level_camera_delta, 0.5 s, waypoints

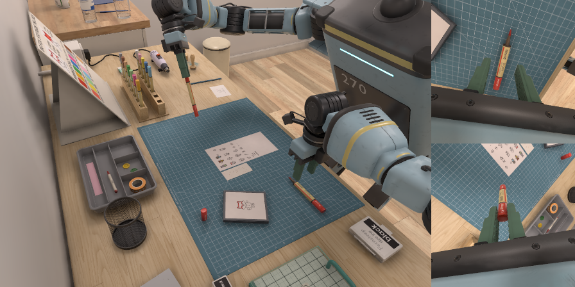R -90 443 852, 24 87 -43, -9 -42 -90, 15. L 242 576 557, -2 100 4, 87 0 50, 40. Base. Camera 652, 1 65 76, 100 -1 0

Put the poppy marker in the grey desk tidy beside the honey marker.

R435468584537452536486 L503501502496499498500 B500500500
